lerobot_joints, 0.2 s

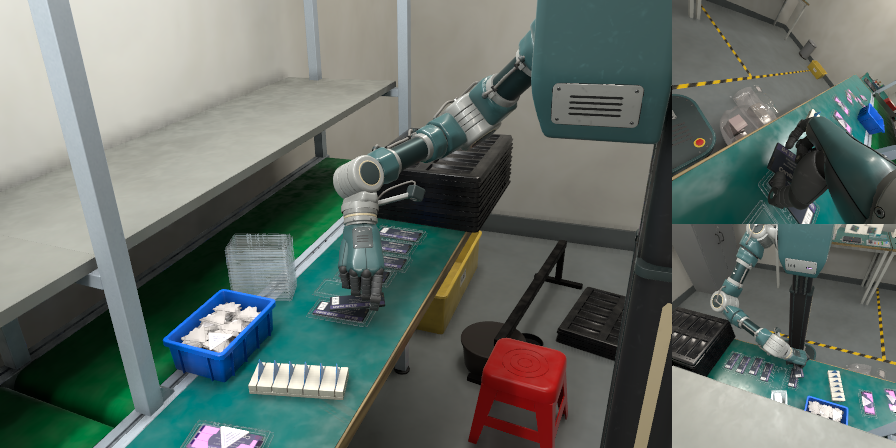R joints 42 24 -77 96 76 -62 -55, 353 92 37, 0 0 -100, -42 91 0, 23, tips 17 20 107, 17 72 108, 6 44 64, -10 41 57, -22 41 52. Torso joints 754. Base. Camera 9 900 598, 41 -81 -42, -90 -42 -6
{"j1.pos": 41.8, "j2.pos": 24.1, "j3.pos": -76.7, "j4.pos": 95.9, "j5.pos": 75.7, "j6.pos": -61.8, "j7.pos": -55.2, "grip.pos": 24, "thumb_x.pos": 16.8, "thumb_y.pos": 20.1, "thumb_z.pos": 107.1, "index_x.pos": 17.2, "index_y.pos": 71.8, "index_z.pos": 108.0, "middle_x.pos": 6.4, "middle_y.pos": 43.7, "middle_z.pos": 64.1, "ring_x.pos": -9.6, "ring_y.pos": 40.9, "ring_z.pos": 57.2, "little_x.pos": -21.5, "little_y.pos": 40.6, "little_z.pos": 51.8, "t1.pos": 753.6, "forward.pos": 0.0, "left.pos": 0.0, "turn_left.pos": 0.0}

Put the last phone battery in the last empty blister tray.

{"j1.pos": 40.6, "j2.pos": 28.9, "j3.pos": -73.7, "j4.pos": 97.1, "j5.pos": 74.7, "j6.pos": -58.7, "j7.pos": -50.7, "grip.pos": 8, "thumb_x.pos": 17.6, "thumb_y.pos": 30.3, "thumb_z.pos": 104.3, "index_x.pos": 18.6, "index_y.pos": 61.5, "index_z.pos": 104.3, "middle_x.pos": 6.4, "middle_y.pos": 43.6, "middle_z.pos": 63.2, "ring_x.pos": -9.7, "ring_y.pos": 41.0, "ring_z.pos": 57.1, "little_x.pos": -21.3, "little_y.pos": 41.0, "little_z.pos": 51.1, "t1.pos": 753.7, "forward.pos": 0.0, "left.pos": 0.0, "turn_left.pos": 0.0}
